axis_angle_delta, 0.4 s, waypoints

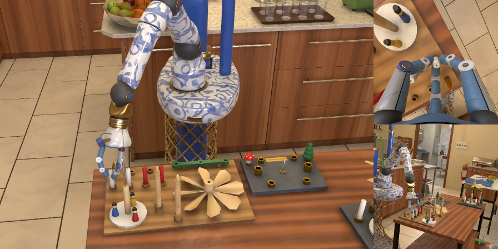R 606 -195 74, 37 -13 -92, -73 -66 -20, 11, tips 0 -13 148, 13 8 148, -11 6 148. Base. Camera 1608 121 901, -84 -7 -53, -8 100 0

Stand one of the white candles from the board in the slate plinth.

position: 0.2 0.1 2.3; rotation: 0.13 0.15 0.98 0.5; gripper: 0.6; thumb: 0.0 1.8 -1.3; index: -2.5 -1.3 -1.8; middle: 2.4 -1.3 -1.9
base: 0.0 0.0 0.0
